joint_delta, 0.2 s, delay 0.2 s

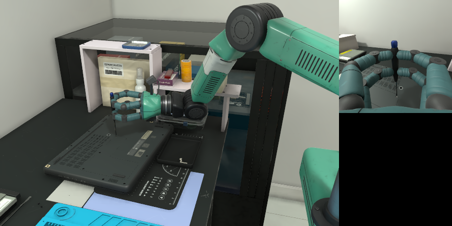R joints -57 67 85 -55 -73 113, 280 698 914, -31 95 0, 95 31 0, 5, tips 19 -11 130, 18 10 130, -18 10 130, -18 -11 130. Torso joints 758. Camera -444 314 1280, 87 24 -44, 27 -96 0

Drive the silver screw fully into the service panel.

R494503515532499477495t500510494i500481486m500480485r500521484
